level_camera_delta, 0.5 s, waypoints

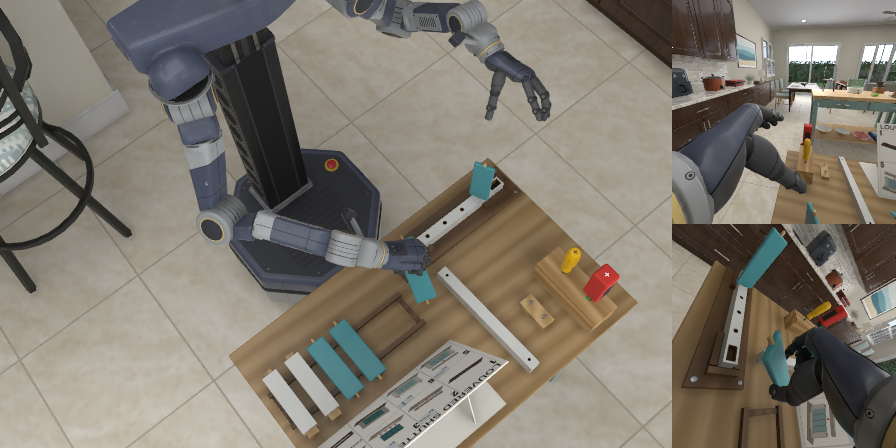R 48 1662 643, 23 97 -10, 94 -20 27, 30, tips 14 15 124, 15 76 126, 6 45 65, -10 42 58, -21 41 52. L 270 1416 886, 3 63 -78, -83 44 33, 96, tips 15 12 123, 21 -106 124, 4 -106 125, -13 -107 122, -28 -104 102. Base. Camera 1779, -7 91 41, 100 8 0

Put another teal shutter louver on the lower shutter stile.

R552472567538518507484t501515498i502486498m500501498r500501499l500501499 L500500500t500500500i500500500m500500500 B500500500
